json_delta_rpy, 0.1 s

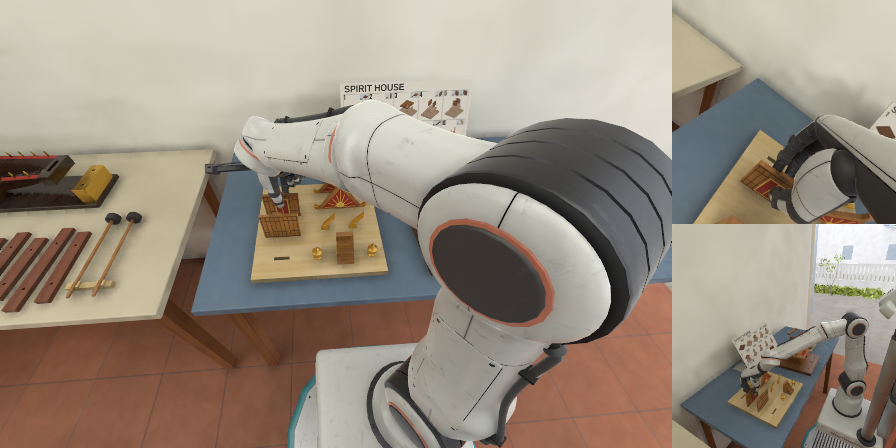R 556 269 79, 0 0 -100, 100 1 0, 18, tips 22 48 176, 34 88 178, 9 87 178, -14 57 94, -30 55 85. Base. Head -4 51. Camera 17 152 615, 63 -4 -78, -7 -100 0

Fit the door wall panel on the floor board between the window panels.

{"arm": {"grip": 0.08, "thumb": {"thumb_x": 0.1, "thumb_y": 1.2, "thumb_z": -0.1}, "index": {"index_x": 0.1, "index_y": -1.6, "index_z": 0.0}, "middle": {"middle_x": 0.0, "middle_y": -1.0, "middle_z": -0.1}}}
